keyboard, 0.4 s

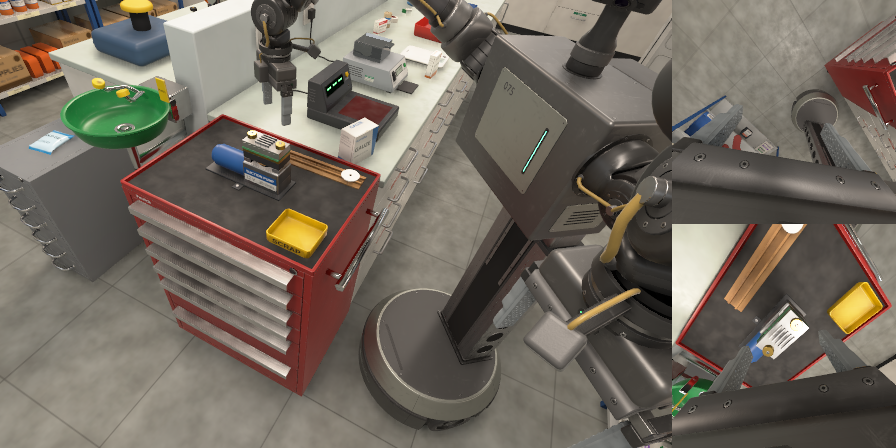R -95 456 806, 0 100 0, 51 0 -86, 93. L 221 320 136, 0 100 0, -21 0 98, 110. Camera 1576, 7 72 69, 100 -10 0

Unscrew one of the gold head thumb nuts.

R> a2 f20 w3 e1
